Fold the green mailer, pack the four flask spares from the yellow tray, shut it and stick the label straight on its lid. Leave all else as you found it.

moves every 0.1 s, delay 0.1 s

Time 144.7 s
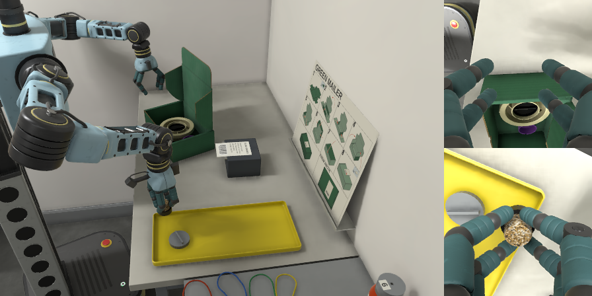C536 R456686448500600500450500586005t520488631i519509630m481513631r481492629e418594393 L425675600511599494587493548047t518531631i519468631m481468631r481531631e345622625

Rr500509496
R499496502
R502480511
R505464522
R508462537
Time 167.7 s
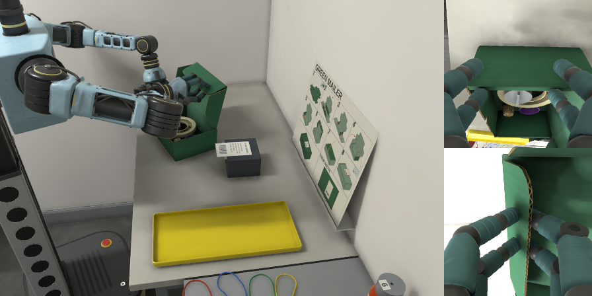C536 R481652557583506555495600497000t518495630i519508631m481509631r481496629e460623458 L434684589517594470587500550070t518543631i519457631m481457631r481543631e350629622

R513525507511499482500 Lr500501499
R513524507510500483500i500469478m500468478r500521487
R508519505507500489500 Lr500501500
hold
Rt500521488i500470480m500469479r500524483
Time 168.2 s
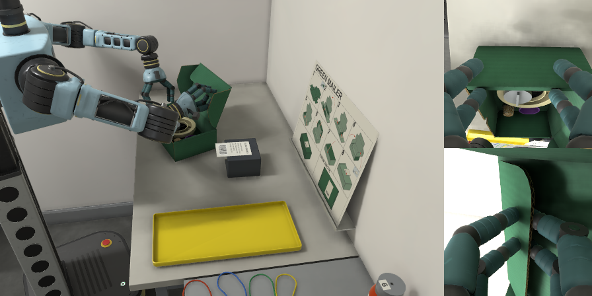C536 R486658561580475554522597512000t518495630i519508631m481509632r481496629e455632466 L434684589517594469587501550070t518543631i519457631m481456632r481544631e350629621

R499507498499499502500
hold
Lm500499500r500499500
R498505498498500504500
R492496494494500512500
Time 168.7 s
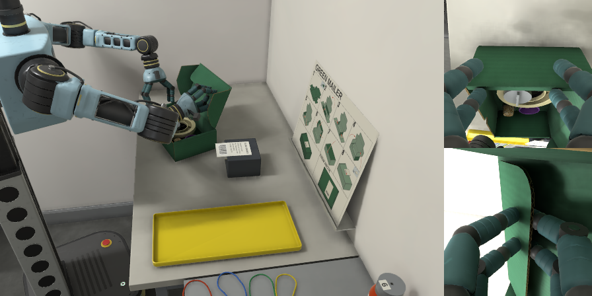C536 R486659561580474554523597513000t518495630i519509631m481509632r481497629e455633467 L434684589517594469587501550070t518543631i519457631m481456631r481544631e350629622

R485486490489500520500
R481477488485500526500
R481473488484500528500r500523485e512469476 Lm500501500
R484471490484499528500e510468482
R488471492485499528500e509465488
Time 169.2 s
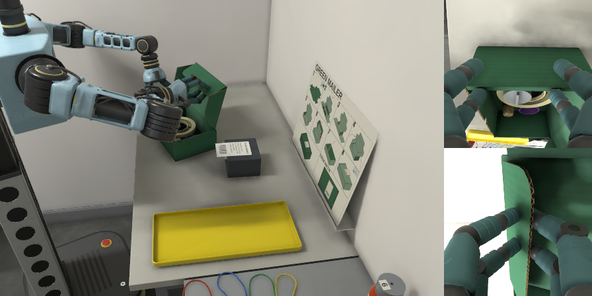C536 R480651557583510555492600495000t518496630i519509631m481510632r481497628e459625458 L434684589517594469586501550070t518543631i519457631m481456631r481544631e350629622

R490472494485500528500e507469494
R492474495485500526500t500515492i500476486m500475485r500518489e505472499
R495482496489500518500t500505498i500491496m500491496r500506497e503481501
R497490498t500499500i500501500m500501500r500499500e502489500 Lm500502501
Rt500497500i500503500m500504500r500498500
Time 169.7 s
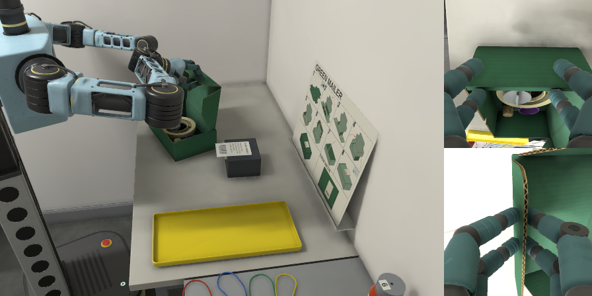C536 R476641554572549549458587475000t518495630i519510632m481510632r481496629e462612455 L434684589517594470586500550070t518543631i519457631m481455631r481543631e350629622

Rt500495500i500505500m500505500r500496500
Rt500486500i500511499m500511499r500487500 Lm500503501
Rm500508499r500486501
Rt500491501i500505500m500505500r500490502
Ri500501500m500501500 Lm500503501
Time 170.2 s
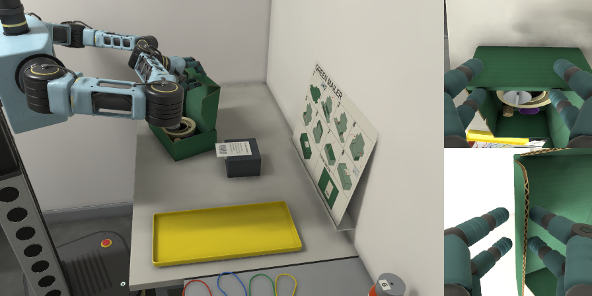C536 R475641554572550549457587475022t518482630i519520631m481520631r481484630e462611455 L434684589517594470587500550070t518543631i519457631m481456631r481544631e350629622

Ri500499500
hold
Lm500504501
hold
Lr500499501
R501500497500500501500
R505497484496500507500
R510495469493500513500 Lm500504500
R515493457491500517500 Lm500505500
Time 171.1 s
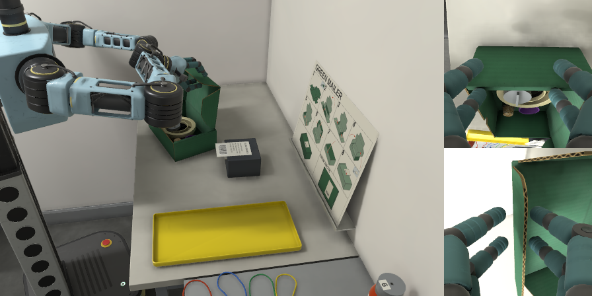C536 R476641551569554548453584473023t518480631i519520631m481520631r481481631e462611454 L434684589517594470586500550070t518543631i519457631m481456631r481544631e350629622

R518493453490500517500 Lr500498500
R521494451491500516500
R525496453492500515500t500495500i500505500m500505500r500494500
R527503461492498520500t500492500i500508500m500507500r500492500 L500500500
R528510472492495526500i500507500m500507500 L500496501r500498500
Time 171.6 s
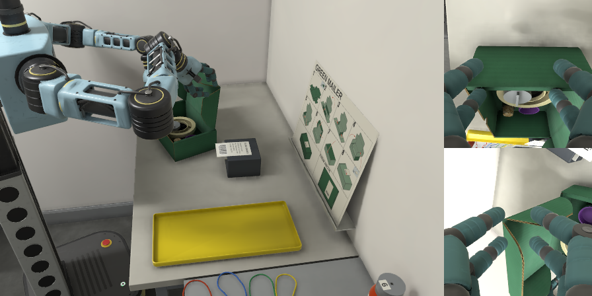C536 R485639530553576539434565462027t518478631i519522631m481522631r481479631e459605435 L434684589517594470586500550070t518543631i519457631m481456631r481544631e350629622

R528515483492494530500 L504495503m500505501
R526518492493493532500 L508497505m500501500
R523521502493493532500 L507503504m500498500r500501500
R521524510493493532500 L503508502m500497499
R519526516493493530500 L500507501m500497500
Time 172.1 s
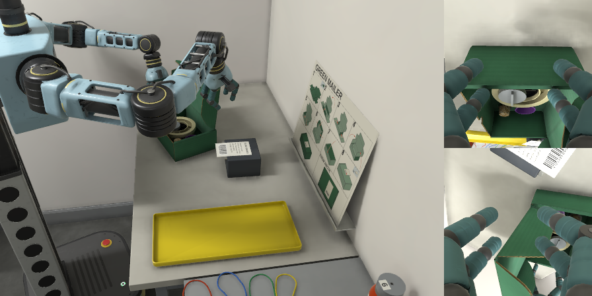C536 R497647525507595531417523449039t518472631i519527631m481527631r481473631e459605437 L437684590517594470587500550070t518543631i519457631m481459631r481542631e352629621

R518526519493494528500
R508523526495495522500
R495518533496497514500 L499505500501501500500m500497500
R489511529498499506500 L498505500m500497501
R492505517 Lr500502500
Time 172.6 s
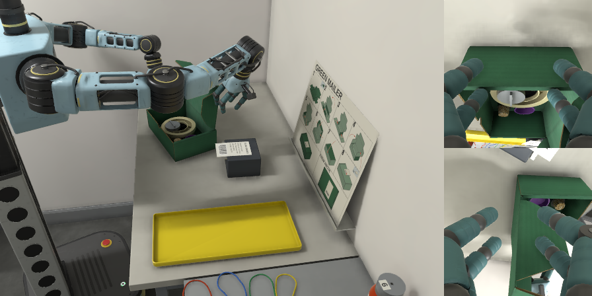C536 R500657536470593523420489441039t518472631i519527631m481527631r481473631e461608468 L437684591517594470587500550070t518543631i519457631m481457631r481542631e352629621

Lr500503500
hold
hold
R493499501500499499500
R486498503501499498500 Lm500496500
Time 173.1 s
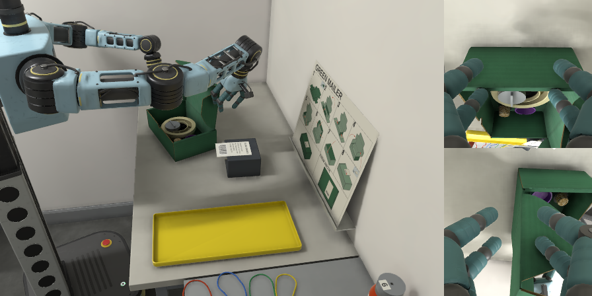C536 R498658539470593523420488441039t518472631i519527631m481527631r481473631e460609473 L437684591517594470587500549070t518543631i519457631m481458631r481543631e352629621

R481497505501499498500e503500485
R480496504502498497500e503499483
R480496500504494495500 Lm500496501
R479498495506490492500 Lr500503500
R479500490508487490500
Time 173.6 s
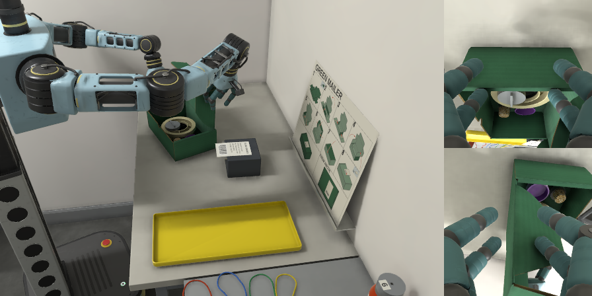C536 R491657540475594524422495437039t518472631i519527631m481527631r481473631e462609465 L437684591517594470587500550070t518543631i519457631m481457631r481543631e352629621

R479501489508486489500
R479502489507485489500
R479504490506486489500 Lr500499500
R485503493504490493500
hold
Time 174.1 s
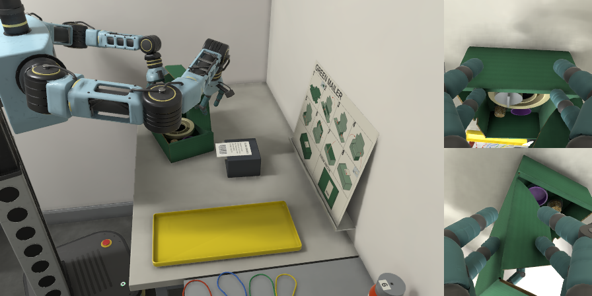C536 R482658536486594531438516423039t518472631i519527631m481528631r481472631e461611449 L437684591516594469587501549070t518543631i519457631m481455631r481545631e352629621

hold
R499500500500500500500 Lr500499500
Lm500500501
hold
Rm500499499r500502499 L499504499m500501500
L500503498502504497500m500502500
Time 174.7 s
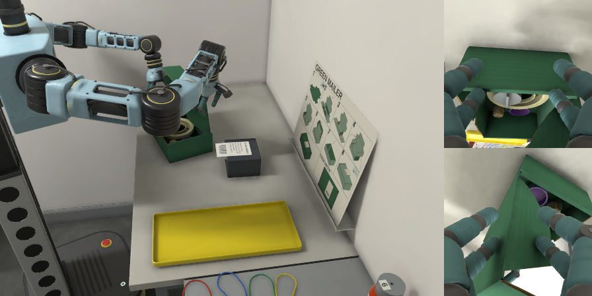C536 R481658535486594531440517422039t518472631i519527631m481528631r481472631e461611447 L437684591516594469587501549070t518543631i519457631m481454631r481544631e352629621

L501502497503508495500
L501502498503508495500m500503501
Rm500498500 L501503499503504497500
L500505499501501500500m500503501
Rr500502500 L499506500500500502500m500504501
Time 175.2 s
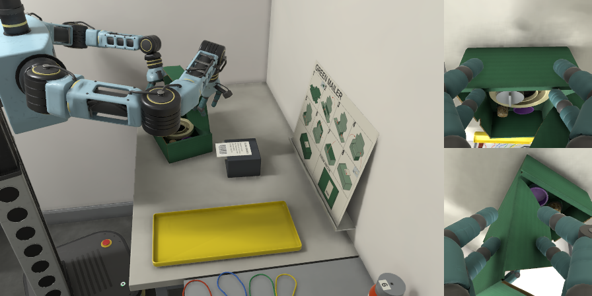C536 R481658535486594531440517422039t518472631i519527631m481528631r481472631e461611447 L438684590517594469590497542070t518543631i519457631m481454631r481543631e353629621

L499507500499500503500m500505501
R499500500500501500500 L500507500499500504500
R498499497499506503500m500498500 Lm500505501
R498498494498510505500 L499507500m500505501
R496498492498508504500
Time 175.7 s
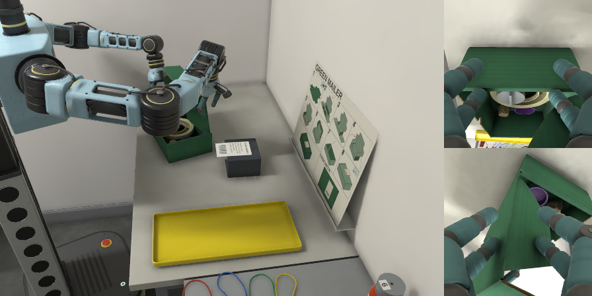C536 R481658535486594531438516423039t518472631i519527631m481528631r481472631e461611447 L438684590514594467591501542070t518543631i519457631m481456631r481543630e355629620

R493499492499504501500r500503500
R489501493501498497500 Lr500501501
R489502494502495495500r500504500 Lm500505500r500501502
R492502496502495496500
Rr500505499 L499507499
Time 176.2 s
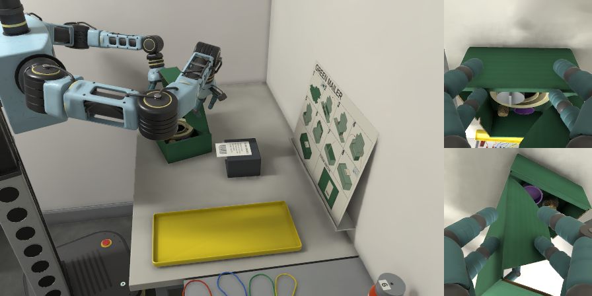C536 R478658532487594532435516426039t518472631i519527631m481527631r481471632e460612442 L438684590514593467591502542070t518543631i519457631m481456631r481543630e355629620

Rm500500501
Rr500506499
hold
L498506499
L495501498501499501500
Rm500499500r500505499 L491495497502500499500r500500501
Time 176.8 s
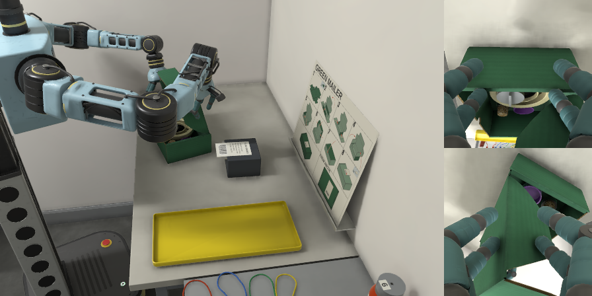C536 R477658531488594532437518425039t518472631i519527631m481527632r481472631e460612441 L438684590514593467591501542070t518543631i519457631m481457631r481544631e354629620

Rm500499499 L487493497504504497500
Rr500504499 L485494497505509494500m500501500
L484497498505513493500m500497500r500499499
Rr500502499 L486499498505515493500
R499500500r500501500 L493501496503515495500
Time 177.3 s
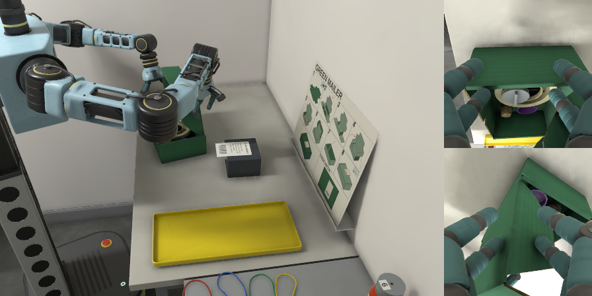C536 R477658531488594532437518424039t518472631i519527631m481527631r481476631e460612441 L433683589518594471594493534070t518543631i519457631m481460631r481544632e348628622

Rr500500499e501497502 L500503494502514498500m500498500
Rr500499500 L503507494501510500500
L502509496
Rr500498501 L500511496500500500500
L500512496500497499500r500501500
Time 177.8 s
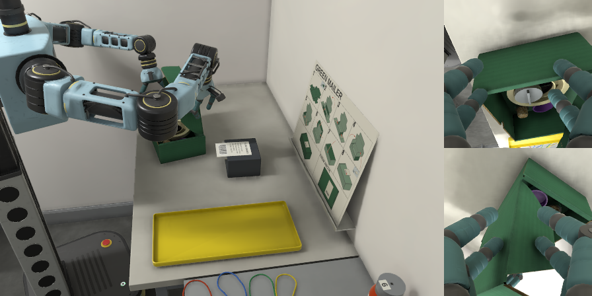C536 R477658531488594532437518424039t518472631i519527631m481527631r481475630e460611441 L432683588516594471598489516070t518543631i519457631m481457631r481543631e349628622

Rr500498501 Lm500499501
hold
Rr500499500 L500510497m500499502
hold
Lm500498503
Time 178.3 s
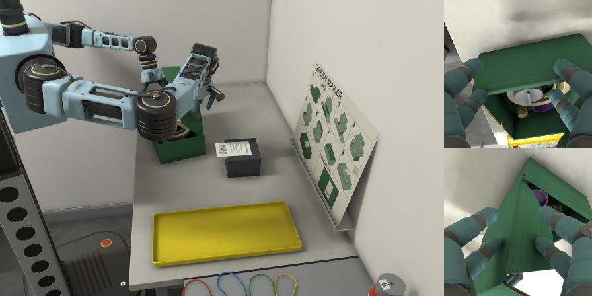C536 R477658531488594532437518424039t518472631i519527631m481527631r481473631e460611441 L432684587515594469598490518070t518543631i519457631m481457629r481543631e349629622

hold
hold
L500510497m500498503
R501500500m500501500 Lm500498503
hold
Lm500498503
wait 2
L500504497
L499498498503500497500
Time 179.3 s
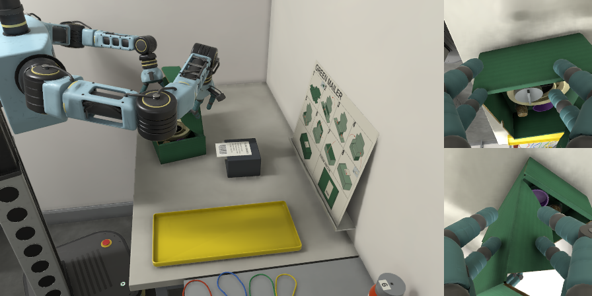C536 R477658531488594532437518424039t518472631i519527631m481528631r481473631e460611441 L432684587515594469598491518070t518543631i519457631m481457631r481543631e350629622

R500500500m500499500 L499495501503505497500m500498502
R499500500 L498495504503510498500m500498501
L498496504502509498500m500499500
L498497502m500501498
Lm500502498
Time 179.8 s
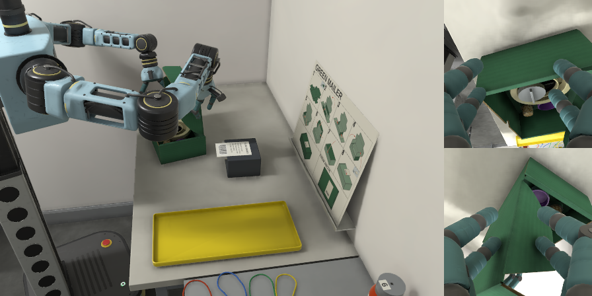C536 R477658531488594532437518424039t518472631i519527631m481527631r481473631e460611441 L432682588513594470599489509070t518543631i519457631m481455633r481543631e350628622

Rm500500501 L499499500
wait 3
R498500500m500499500 L499500500
L499501501
hold
Rm500499499 L499500500
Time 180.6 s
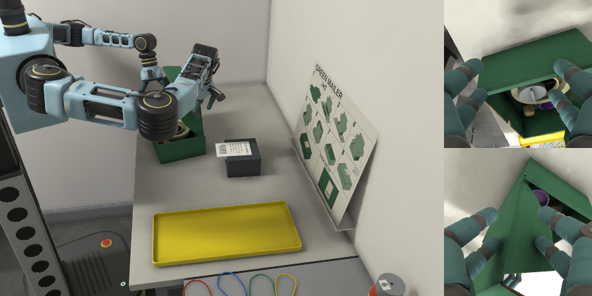C536 R477658532488594532437518424039t518472631i519527631m481527632r481472631e460611441 L432682588514594470599488508070t518543631i519457631m481457631r481543631e349628622

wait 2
L498501500
L498503500
L498508499
L498512498
L499511497500498500500
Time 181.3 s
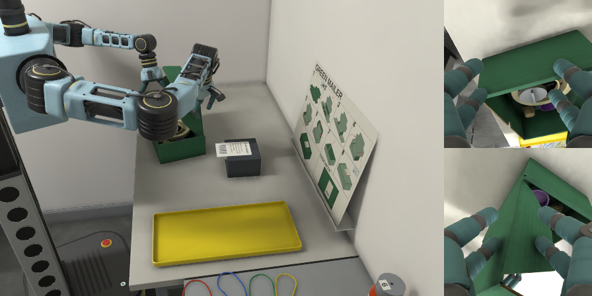C536 R477658532488594532437518424039t518472631i519527631m481527631r481472631e460611441 L431683589514594470599488508070t518543631i519457631m481457631r481543631e349628622

L499508496500496500500
hold
hold
hold
L499501499r500499500
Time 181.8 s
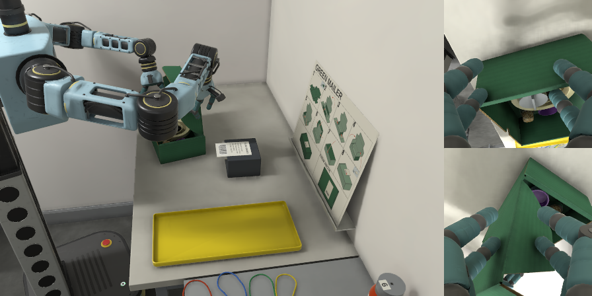C536 R477658532488594532437518424039t518472631i519527631m481527631r481472631e460611441 L431687587515594470599488511070t518543631i519457631m481457631r481544631e348629622

R498499499500501500500m500500501 L499502499
R495498496499506502500
R491497493498511504500
R487497491499511504500
R484499491500507501500m500500499
R481502492502501496500r500502500
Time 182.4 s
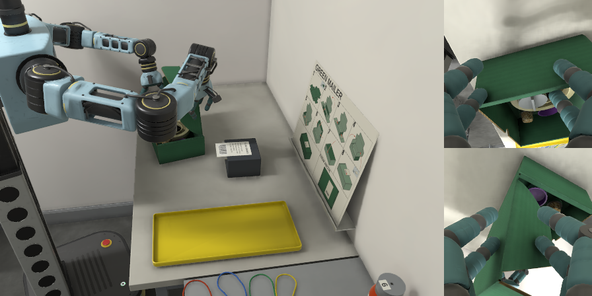C536 R475658530488594532429514431039t518472631i519527631m481528632r481471631e459611439 L431687587515594470599488511070t518543631i519457631m481457631r481544631e348630622

R479505492502497493500
R479507492503496492500 L499501500m500500499
R479509492503497493500r500504500
R479510492503499493500r500504499 Lr500498500
R481511493502500494500r500505499 Lm500501500r500498501
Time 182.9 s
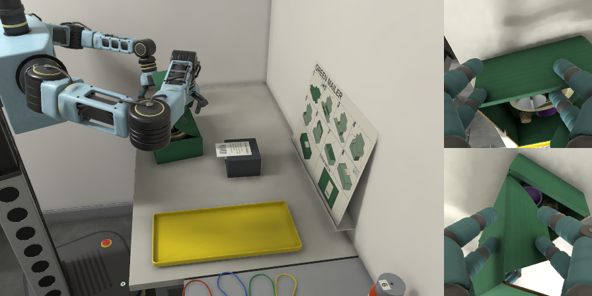C536 R467660526496593535432523431039t518472631i519527631m481528631r481470632e457611431 L431687587515594470599488510070t518543631i519457631m481456631r481544631e348630622

R486508495501500496500r500506499
Rr500507499
Rr500507499
Rr500508499 Lm500502500
Lm500502501
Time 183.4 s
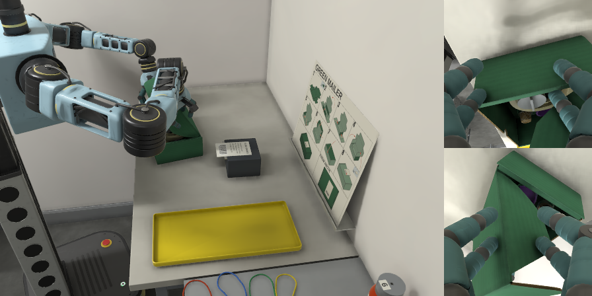C536 R462663525502593538433529432039t518472631i519527631m481528631r481470631e455612427 L431687587515594470599487510070t518543631i519457631m481456630r481543631e348630622

R498501499r500508499
R492502497500503499500m500499501r500508499
R486504495500505498500r500509499 Lr500499500
R482508493501505497500
R481512493501503495500m500498500 Lm500503500
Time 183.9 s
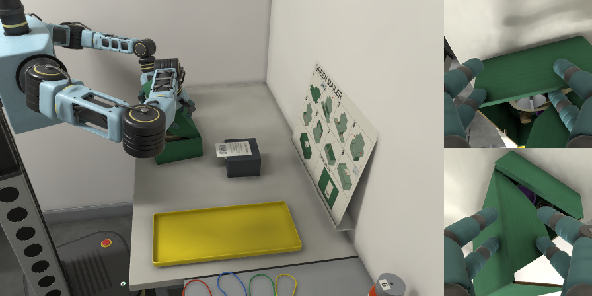C536 R460663524504592538431530434039t518472631i519527631m481528632r481471631e454612427 L431687587515594470599487510070t518543631i519457631m481456631r481543631e348630622

R482515494502501494500
R483517495502500493500m500498499r500509498
R484518495502499493500m500498499 Lm500504500
R486518495502499493500m500498499
R490513496r500509498
